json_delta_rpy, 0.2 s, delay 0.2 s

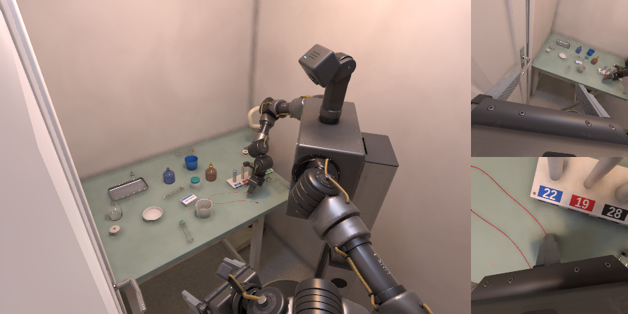R 334 -317 18, 29 -6 -95, -20 -98 0, 0. L 279 491 437, 74 -48 -48, -53 -85 3, 110. Base. Camera 139 854 1037, 19 -80 -56, -97 -25 3

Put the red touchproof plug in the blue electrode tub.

{"right": {"position": {"x": -1.9, "y": 0.6, "z": 4.3}, "grip": 0.15}}
